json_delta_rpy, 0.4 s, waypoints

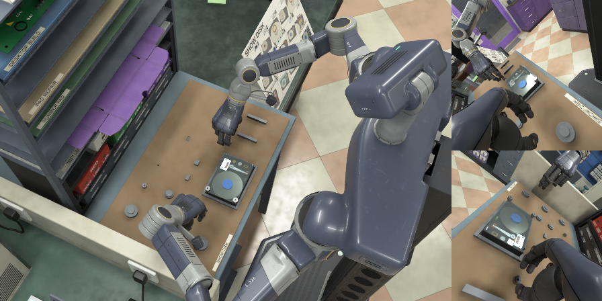R 439 -125 928, 0 0 -100, 11 99 0, 24, tips 15 27 124, 24 66 125, 6 67 125, -9 40 66, -22 39 60. L 403 202 984, 0 0 -100, 18 98 0, 24, tips 15 -27 124, 24 -66 125, 7 -66 125, -10 -40 66, -21 -39 60. Base. Camera 129 654 2359, 18 -45 -88, -91 -42 3

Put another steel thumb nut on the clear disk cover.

{"right": {"position": {"x": 0.2, "y": -0.7, "z": -24.2}, "thumb": {"thumb_x": 0.0, "thumb_y": 0.2, "thumb_z": 0.0}, "index": {"index_x": 0.0, "index_y": 0.1, "index_z": 0.0}, "middle": {"middle_x": 0.0, "middle_y": 0.1, "middle_z": 0.0}, "ring": {"ring_x": 0.0, "ring_y": 0.0, "ring_z": 0.1}, "little": {"little_x": 0.2, "little_y": 0.8, "little_z": -0.5}}, "left": {"position": {"x": -0.1, "y": 0.2, "z": 0.0}, "thumb": {"thumb_x": 0.4, "thumb_y": 0.6, "thumb_z": 0.0}, "index": {"index_x": 0.0, "index_y": 0.1, "index_z": 0.0}, "middle": {"middle_x": -0.2, "middle_y": -0.5, "middle_z": 0.0}, "ring": {"ring_x": -0.1, "ring_y": -0.1, "ring_z": -0.8}, "little": {"little_x": 0.3, "little_y": 0.1, "little_z": 0.1}}, "base": {"forward": 0.0, "left": 0.2, "turn_left": 0.0}}
